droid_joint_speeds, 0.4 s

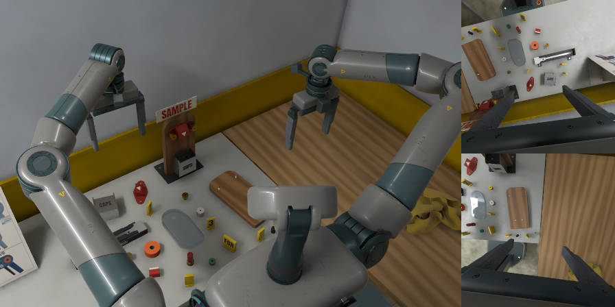R joints -13 126 23 118 -55 80 -144, 450 -403 309, -1 0 -100, 0 -100 0, 128. L joints 109 15 -89 65 -76 102 -128, 703 80 317, 0 0 -100, 0 100 0, 128. Torso joints 646. Base. Camera -294 384 1239, 59 -41 -69, -53 -85 5

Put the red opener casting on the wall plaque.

[0.00, 0.02, 0.01, 0.01, 0.01, -0.01, 0.02, 0.00, 0.00, 0.02, 0.00, 0.02, 0.00, 0.00, 0.00, 0.00, 0.000, 0.065, -0.124, -0.415]
